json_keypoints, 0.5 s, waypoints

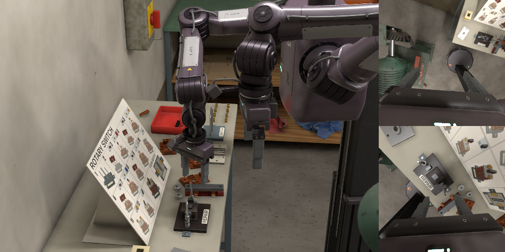R 390 -6 123, 0 0 -100, 73 -68 0, 62. L 286 388 445, 0 0 -100, 0 -100 0, 110. Base. Camera 468 1434 1068, -4 -88 -47, -100 5 -2
{"right": {"points": [390.0, -5.8, 243.2, 360.4, 21.4, 123.0, 420.0, -34.3, 123.3]}, "left": {"points": [285.9, 388.4, 565.4, 285.7, 323.1, 445.5, 285.6, 453.1, 445.3]}, "base": [0.0, 0.0, 0.000]}

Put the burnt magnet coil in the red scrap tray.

{"right": {"points": [410.1, 40.9, 182.3, 370.5, 48.7, 62.2, 450.6, 33.3, 62.5]}, "left": {"points": [285.6, 387.5, 565.7, 285.5, 322.3, 445.8, 285.4, 452.3, 445.6]}, "base": [0.2, 0.2, 0.001]}
